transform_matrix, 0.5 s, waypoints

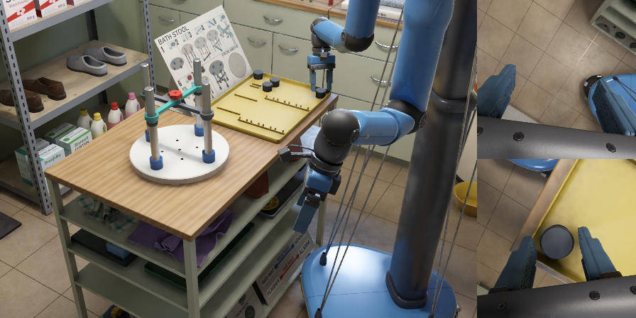R 131 -511 43, -2 25 -97, 100 8 0, 52. L 379 450 231, 30 4 -95, -24 -96 -12, 94. Base. Camera 595 1431 1047, -6 -83 -56, -100 8 -1
right matrix: -0.080 0.997 -0.017 0.131 0.964 0.082 0.253 -0.511 0.254 0.004 -0.967 0.043; gripper: 0.052
left matrix: 0.921 -0.245 0.302 0.379 -0.269 -0.962 0.041 0.450 0.280 -0.119 -0.952 0.231; gripper: 0.094
base: 0.000 0.000 0.000

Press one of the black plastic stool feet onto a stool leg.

right matrix: -0.072 0.997 -0.014 0.131 0.963 0.073 0.259 -0.511 0.259 0.005 -0.966 0.037; gripper: 0.002
left matrix: 0.921 -0.245 0.302 0.379 -0.269 -0.962 0.041 0.449 0.281 -0.119 -0.952 0.231
